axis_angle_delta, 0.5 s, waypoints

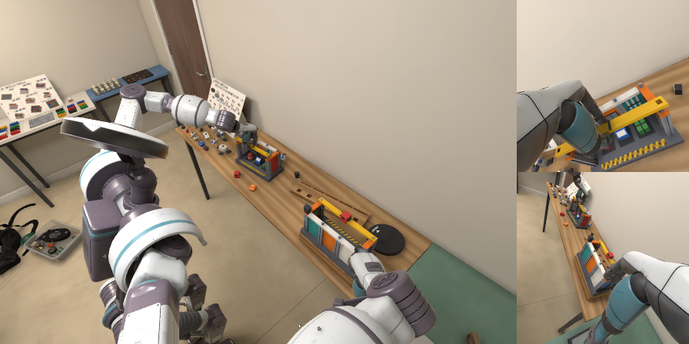R 431 -568 344, 0 0 -100, 71 70 0, 119, tips 21 -14 152, 30 130 154, 6 130 154. L 710 307 181, 3 2 -100, -98 -21 -3, 5, tips 21 -39 153, 24 -74 155, 9 -55 80. Camera 105 -689 1065, 39 62 -68, 78 -61 -11

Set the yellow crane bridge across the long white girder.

right position: 0.0 0.0 0.0; thumb: 0.0 0.0 0.0; index: 0.0 0.0 0.0; middle: 0.0 0.0 0.0
left position: -0.1 0.0 -0.6; rotation: 0.34 -0.60 0.72 1.4; gripper: 0.0; thumb: 0.1 -1.1 -0.3; index: 0.1 1.0 -0.3; middle: 0.0 0.0 0.0
